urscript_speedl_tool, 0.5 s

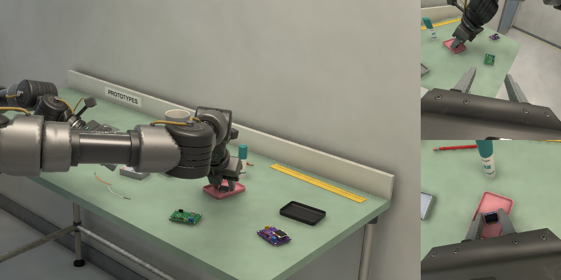R 59 743 1559, 19 81 55, 95 0 -32, 34. L -208 634 1458, 84 46 -28, -32 0 -95, 64. Camera 763, 1 37 93, 100 -3 0

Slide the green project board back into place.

speedl(in_tool([0.015, -0.003, -0.057, 0.00, 0.00, 0.00]), a=5) # right
rq_move(176) # right
speedl(in_tool([0.000, 0.000, 0.000, 0.00, 0.00, 0.00]), a=5) # left
rq_move(107) # left
